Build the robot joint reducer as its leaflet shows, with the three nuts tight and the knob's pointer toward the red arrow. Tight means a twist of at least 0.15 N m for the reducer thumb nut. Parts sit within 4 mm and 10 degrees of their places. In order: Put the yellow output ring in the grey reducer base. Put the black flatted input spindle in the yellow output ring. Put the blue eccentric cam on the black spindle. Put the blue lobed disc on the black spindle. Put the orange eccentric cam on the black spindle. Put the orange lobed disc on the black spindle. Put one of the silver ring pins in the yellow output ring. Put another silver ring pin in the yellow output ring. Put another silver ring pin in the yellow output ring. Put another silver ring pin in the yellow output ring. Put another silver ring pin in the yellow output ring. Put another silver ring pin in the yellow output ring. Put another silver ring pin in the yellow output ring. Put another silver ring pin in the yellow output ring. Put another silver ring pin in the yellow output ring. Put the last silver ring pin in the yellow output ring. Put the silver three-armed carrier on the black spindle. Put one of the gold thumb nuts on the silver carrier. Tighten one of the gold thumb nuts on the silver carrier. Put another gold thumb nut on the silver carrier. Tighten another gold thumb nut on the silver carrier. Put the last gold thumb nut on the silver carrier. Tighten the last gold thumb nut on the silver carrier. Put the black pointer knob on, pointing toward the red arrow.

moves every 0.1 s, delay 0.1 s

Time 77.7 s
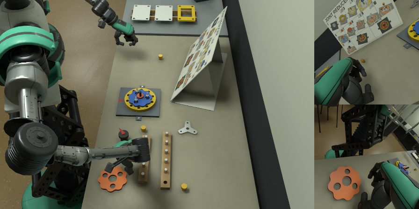C546 R467750413501600501433500574024t517520606i517574607m506544574r490541566l478539559e429654365 L462738578500600500400500504011t517472606i517434608m506456574r490460566l479461559e368654614

R492515481499482501500
R496509490499490501500
hold
hold
hold
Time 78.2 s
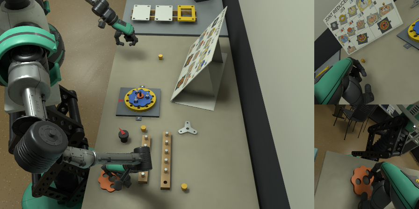C546 R464755406500600500418500557024t517520606i517574607m506544574r490541566l478539559e432655366 L462738578500600500400500504011t517472606i517434608m506456574r490460566l479461559e368654613

R502505500
R504511501499501499500
R504514501
R502513500t500503500i500497500
R500511500t500505500i500495500
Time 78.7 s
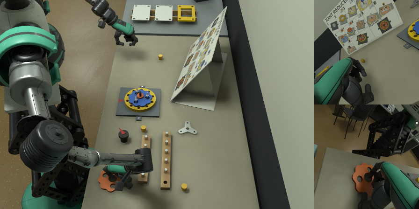C546 R466760406500600499418501557023t517520606i517574607m506544574r490541566l478539559e436656368 L462738578500600500400500504011t517472606i517434608m506456574r490460566l479461559e368654613

R500510500
R500506500i501495500
Ri500496501
Rt500498500i500501501
Rt500505499i500496499m500500499r500500499l501500499
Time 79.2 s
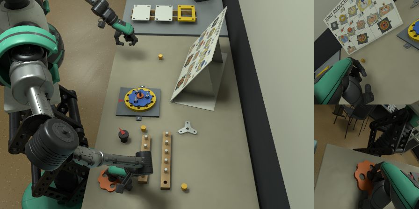C546 R466762406501600499418501558017t517523606i517568606m506544574r490541566l478539559e438656368 L461738578500600500400500504011t517472606i517434608m506456574r490460566l479461559e368654614

Rt501512497i502490497m500500497r500500497l501500497
Rt502517495i503485494
Rm500500497r500500497
Rt502517494i503483493m500500497r500500497l500500498
Rm500500497l500500498
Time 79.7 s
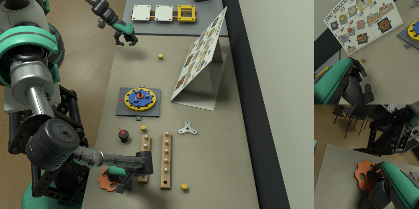C546 R466762406501600499418501558016t517525606i518568606m506544571r490540562l479539556e438656368 L461738578500600500400500504011t517472606i517434608m506456574r490460566l479461559e368654614

Rt501517494i502483493m500500497r500500497l500501498
R499504498500500500500m500500497r500500497l501501498
hold
Rm500500497r499501498l500501498
R500502499
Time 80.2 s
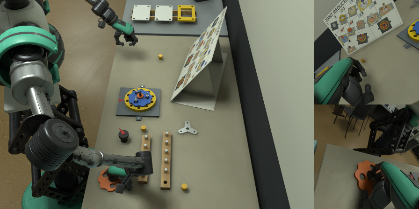C546 R466762406501600499418501558016t517525606i517568606m506544566r491540558l479540553e438656368 L461738578500600500400500504011t517472606i517434608m506456574r490460566l479461559e368654613

R500500499
R500499499m500501498r500501499l500501499
R500497500
R500495500
R500492500t502518492r500501499
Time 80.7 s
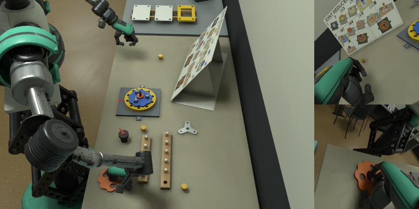C546 R466762406501600499418501558016t517525607i517567607m506545563r490542557l478542551e437656368 L462738577500600500400500504011t517472606i517434608m506456574r490460566l479461559e368654613

R500490500
R500490500
R500493500
hold
hold
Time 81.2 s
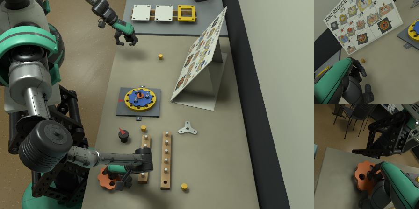C546 R466758406501600499418501558016t517525607i517568608m506545563r490543556l478542551e434655367 L462738578500600500400500504011t517472606i517434608m506456574r490460566l479461559e368654613

hold
R500496500
R500492502500501500500
R499490510500502500500
R498491520500504500500
R498490533500506500500
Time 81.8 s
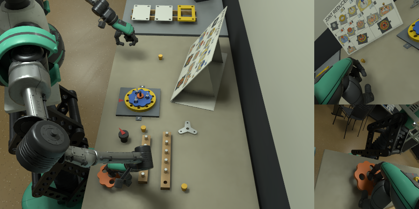C546 R466755407501600499419501559016t517525607i517568608m506545563r490543556l478542551e433655366 L462738577500600500400500504011t517472606i517434608m506456574r490460566l479461559e368654614

R497488545501508501500
R496486551501510500500
R496486553500511500500
R496488554500511500500
R496491554501510500500
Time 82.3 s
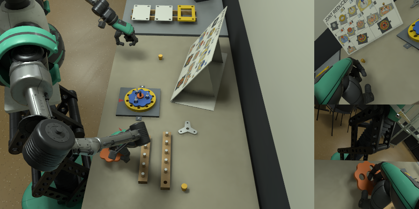C546 R464748433500600498431501572016t517525607i517568608m506545563r490543556l478542551e439655369 L462738578500600500400500504011t517472606i517434608m506456574r490460566l479461559e368654614

R498492553501510500500
R502492553501511500500
R509493552501511499500
R516493551501510499500
R521493550501510500500e534501529
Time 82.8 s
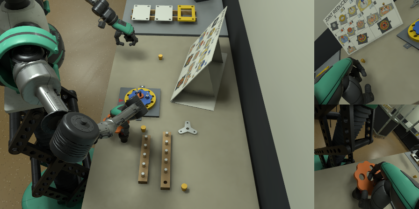C546 R465745459500600498444501583016t517525607i517568608m506545563r490543556l478542551e451657376 L462738577500600500400500504011t517472606i517434608m506456574r490460566l479461559e368654614

R523493550501511500500e533499532
R524493550501511499500e531499535
R524494550501511499500 L500500500
R524493549501511499500
R522494545501510499500
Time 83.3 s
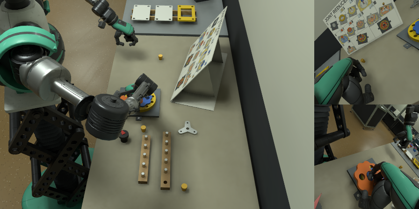C546 R478741488499600499463501593016t517525607i517568608m506545563r490543556l478542551e471658398 L462738578500600500400500504011t517472606i517434608m506456574r490460566l479461559e368654614

R515501531501506499500
R509507517501503499500
R504507506
R501502501500501499500
hold
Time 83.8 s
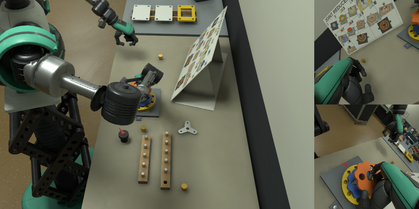C546 R483742500499600499471500596016t517525607i517568608m506545563r490543556l478542551e475659406 L462738578500600500400500504011t517472606i517434608m506456574r490460566l479461559e368654614

hold
R501505500501499502500
R502511500501498504500t501513495i503487494
R501509499501498503500t500505498i501495498
Rt500501500i500499500
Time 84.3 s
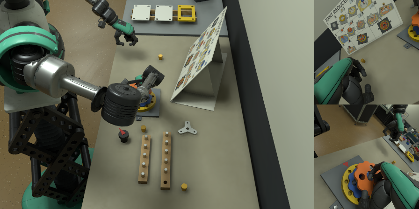C546 R484745500497600500470499595016t517525607i517568608m506545563r490543556l478542551e475662406 L462738578500600500400500504011t517472606i517434608m506456574r490460566l479461559e368654614

R500501499
R500500500i500499500
R500496500e501495500
R500491500e501492499
R500488500i500501500m500499504r500500503l500498502
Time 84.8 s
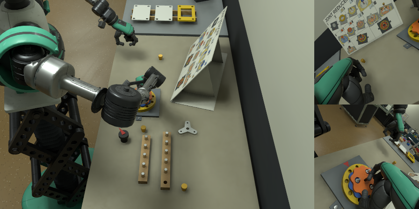C546 R484744500496600501469498595015t517526607i518567607m506545563r490543556l478542551e475661406 L462738578500600500400500504011t517472606i517434608m506456574r490460566l479461559e368654614

R500489500m500498507r500499504l500499503
R500493500m500498508r500497504l501498505
R500497500m500500506r500498505l500499504
Rm500501505r500499505
Rr500500504l500500502
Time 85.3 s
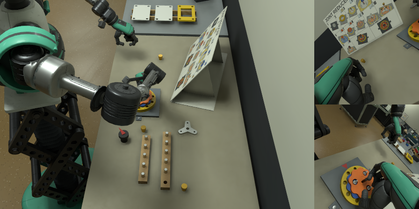C546 R484741500496600500469498595014t517526607i517567607m506543572r490540562l478540556e474659405 L462738578500600500400500504011t517472606i517434608m506456574r490460566l479461559e368654614

Ri500500501r500500501
Rt500498504i499504507m500500505
Rt501488513i500516515m499502521l501500501
Rt500475517i501529516m498522542r500500501
Rt499468512i506530509m500555544
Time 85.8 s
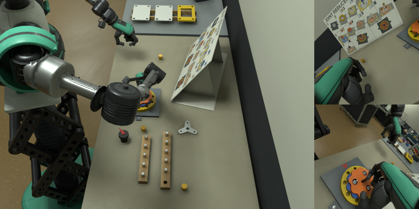C546 R484741500496600500469498595036t518514620i517585623m505546597r490540564l479540558e474659405 L462738578500600500400500504011t517472606i517434608m506456574r490460566l479461559e368654614

Rt499475504i506520501m501553528r500500502l500499501
Rt498487499i505508499m502540508
Rt498495498i502502499m501518500
hold
R500499498t499502501i501497501m500496500
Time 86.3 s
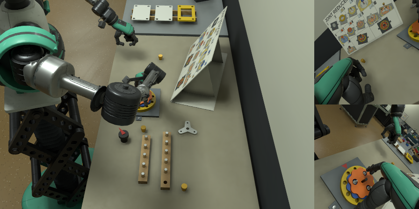C546 R484741500496600500469498595096t515489623i523605624m506606625r490540566l479539559e475659405 L462738578500600500400500504011t517472606i517434608m506456574r490460566l479461559e368654614

R501495493500502500500t500508501i500491501m500488500
R502491485500505500500t500514501i500486501m500488500
R503494471500510499500t500514501i500489500m500488500
R504499459500514499500t500512500i500490500m500488500
R504504452500516499500t500512500i500489500m500488500e471494458
